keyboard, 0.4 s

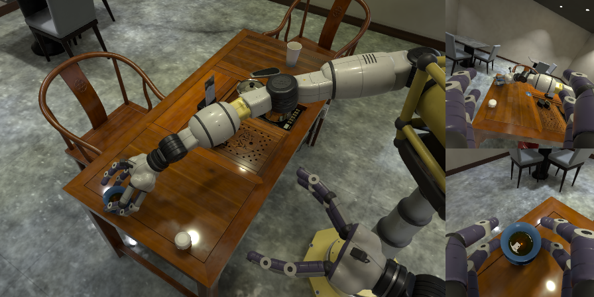R -421 1092 656, -75 61 -24, -30 0 95, 98, tips 29 -62 235, 29 62 235, -29 63 234, -29 -62 234. L 159 702 363, -80 7 59, 54 -35 77, 202, tips 29 117 235, 29 -117 234, -29 -117 234, -29 117 234. Camera 1911, 1 77 64, 100 -2 0

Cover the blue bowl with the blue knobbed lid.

R> d43 r50 w20 x18 thumb 0 12 0 index 0 -11 0 middle 0 -12 -1 ring 0 12 0
